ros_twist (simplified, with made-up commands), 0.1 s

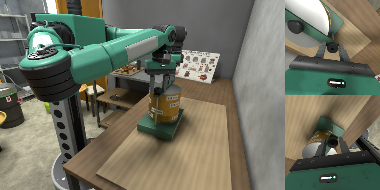R 556 -248 238, -1 0 -100, -89 -46 1, 41. L 603 -43 237, 0 -1 -100, -20 98 -1, 41. Base. Camera 610 -815 467, -19 89 -41, 98 22 3

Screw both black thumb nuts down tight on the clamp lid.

right_twist: {linear: {x: 0.000, y: 0.000, z: 0.000}, angular: {x: 0.00, y: 0.01, z: 2.07}}
right_gripper: {position: 0.041}
left_twist: {linear: {x: -0.002, y: -0.003, z: 0.000}, angular: {x: 0.01, y: 0.00, z: 2.08}}
left_gripper: {position: 0.041}
cmd_vel: {linear: {x: 0.000, y: 0.000}, angular: {z: 0.00}}
